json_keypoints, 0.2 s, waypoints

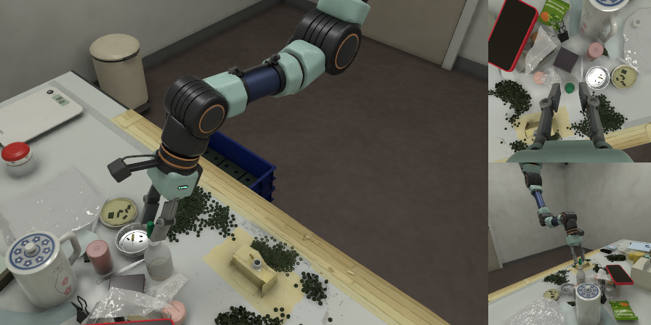R 175 -547 145, 7 -42 -90, -99 -17 0, 33. Base. Camera 647 -597 739, -65 30 -70, 41 91 1
{"arm": {"points": [165.6, -496.3, 253.0, 200.5, -542.6, 144.7, 148.6, -551.4, 144.6]}, "base": [0.0, 0.0, 0.000]}

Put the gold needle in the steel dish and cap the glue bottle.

{"arm": {"points": [164.3, -486.9, 256.0, 199.2, -533.2, 147.7, 147.3, -542.0, 147.6]}, "base": [0.1, 0.1, 0.000]}
